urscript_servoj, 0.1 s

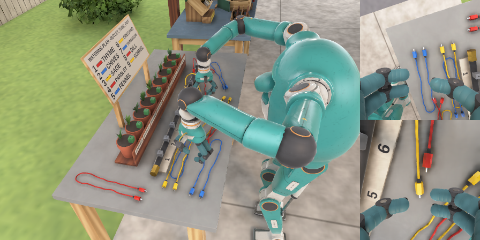R joints 81 58 -73 105 84 -82 -139, 447 -170 59, 0 1 -100, -91 -41 0, 27, tips 0 -23 129, 12 21 131, -12 21 131. L joints 74 105 -55 114 -73 90 11, 368 418 231, 2 1 -100, 94 -34 2, 26, tips 0 22 129, 12 -21 130, -12 -21 130. Torso joints 474. Base. Camera 190 1028 933, 25 -72 -65, -96 -25 -8
servoj([1.4083, 1.0043, -1.2824, 1.8394, 1.4713, -1.4252, -2.4315]) # right
rq_move(201) # right
set_thumb([0.000, -0.023, 0.129]) # right
set_index([0.012, 0.021, 0.131]) # right
set_middle([-0.012, 0.021, 0.131]) # right
servoj([1.2978, 1.8315, -0.9565, 1.9919, -1.2817, 1.5664, 0.1890]) # left
rq_move(202) # left
set_thumb([0.000, 0.022, 0.129]) # left
set_index([0.012, -0.021, 0.130]) # left
set_middle([-0.012, -0.021, 0.130]) # left
set_torso([0.474])
set_base([0.000, 0.000, 0.0000])

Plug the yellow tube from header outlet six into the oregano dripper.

servoj([1.3636, 0.9698, -1.3129, 1.8093, 1.4064, -1.3876, -2.4388]) # right
rq_move(200) # right
set_middle([-0.012, 0.022, 0.131]) # right
servoj([1.2976, 1.8325, -0.9564, 1.9922, -1.2811, 1.5660, 0.1885]) # left
set_thumb([0.000, 0.021, 0.129]) # left
set_index([0.012, -0.022, 0.130]) # left
set_middle([-0.012, -0.022, 0.130]) # left
